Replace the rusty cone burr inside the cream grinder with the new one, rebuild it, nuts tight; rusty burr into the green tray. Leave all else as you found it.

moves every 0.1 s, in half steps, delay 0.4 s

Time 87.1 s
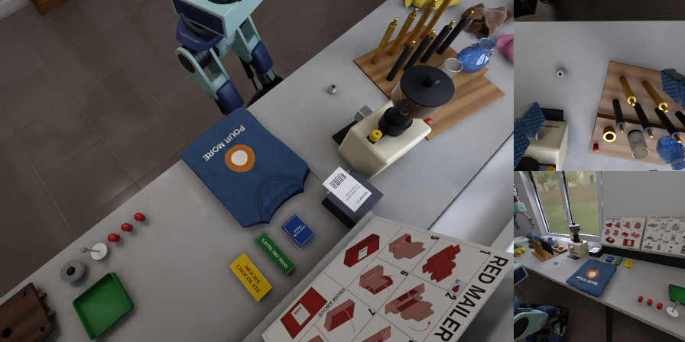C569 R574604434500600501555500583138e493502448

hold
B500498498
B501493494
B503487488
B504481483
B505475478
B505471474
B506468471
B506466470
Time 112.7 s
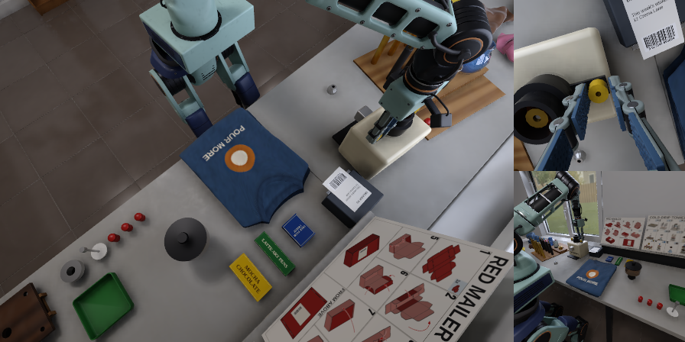C569 R572640329500600499420499441032e490546347

R502500500500616498500
R502498502500618500500
R502500500500618500500
R502500500500616498500
R500500502500616498500e511484520
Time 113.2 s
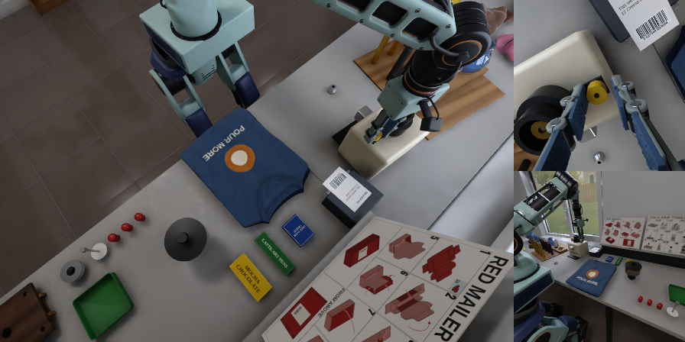C569 R572640329500600500404500472032e490544349

R500498502500616500500
R500500500500618500500
R500500500500620500500
R500500502500618500500
R502498502500618500500
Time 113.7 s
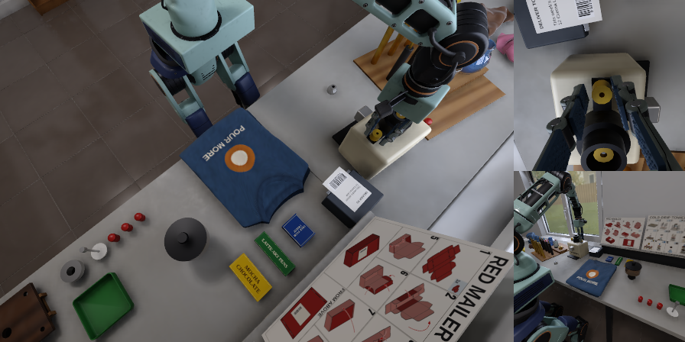C569 R572640329500600501433500574032e494538355

R500500500500618500500
R500500500498618498500e513490522
R500500500498618498500
R500500502500618500500
R502500502500618500500
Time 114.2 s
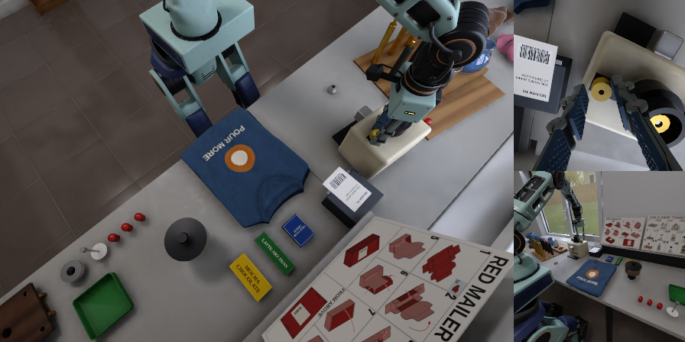C569 R572640329500600501537499593032e499534363

R502500500500616500500
R500500500500616498500
R500500500500618498500
R500500502500618500500
R500500502500608500500
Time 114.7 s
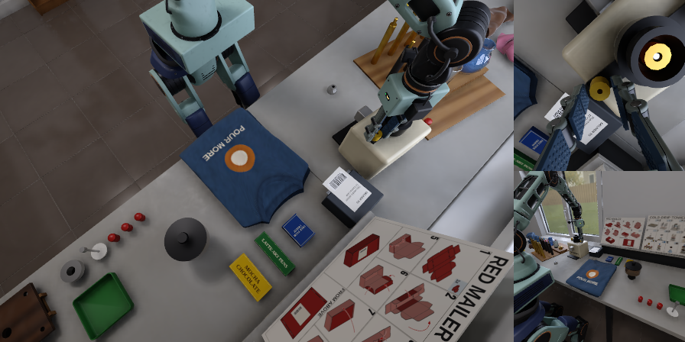C569 R572641329500600500600500506032e504532370

R500500500500570500500
R500500500500524500500
hold
hold
R500500500500498500478
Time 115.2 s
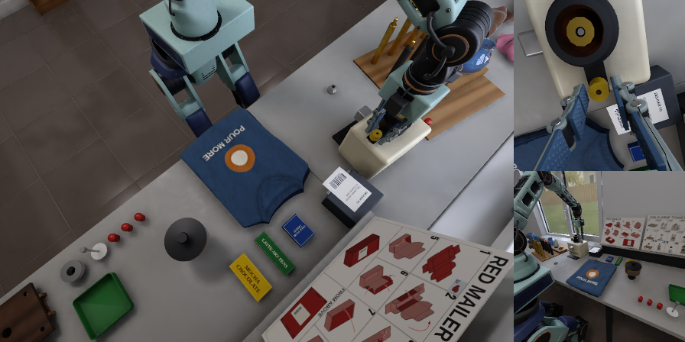C569 R572640329500600500552500415032e509532377

hold
hold
hold
hold
hold
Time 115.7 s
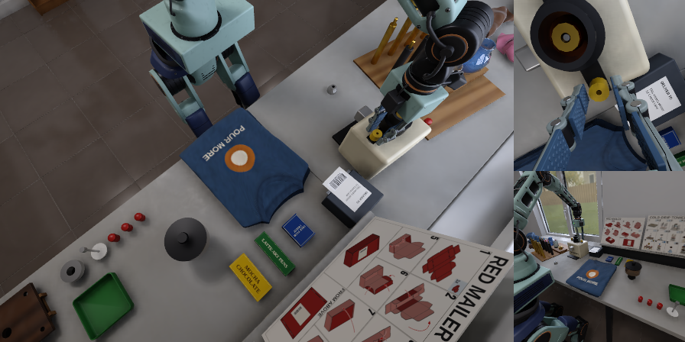C569 R572640329500600500543500410031e509532377

R500500498500492500500
R500500498500450500500
R500500498500406500500e482498475
R500500498500386500500
R500500498500380500500
